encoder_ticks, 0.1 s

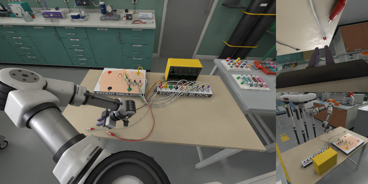R joints -46 110 127 135 -66 -100 11, 590 129 883, 17 76 -62, -98 20 -2, 17. Torso joints 673. Base. Camera 247 -18 1464, 66 -15 -74, -22 -98 0
1528,3305,3491,3584,1297,910,2172,17,673,0,0,2048

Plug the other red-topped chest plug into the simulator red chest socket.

1545,3289,3543,3604,1340,897,2137,17,674,0,0,2048
